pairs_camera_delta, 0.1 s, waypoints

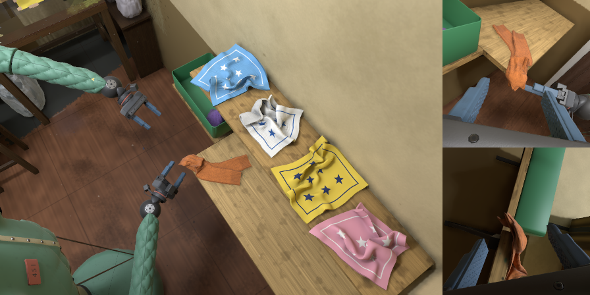R -193 97 1405, 49 -79 37, -45 -60 -67, 80. L -284 -115 1322, 76 61 22, -45 73 -51, 70. Base. Camera 2079, -2 -43 -90

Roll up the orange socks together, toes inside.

R: position x=+15 y=-27 z=+13 rotation rx=+0.3 ry=-0.1 rz=+0.2 | L: position x=+0 y=+1 z=+0 rotation rx=+0.3 ry=-0.2 rz=+0.0 | base forward=+0 left=+0 turn_left=+0.0
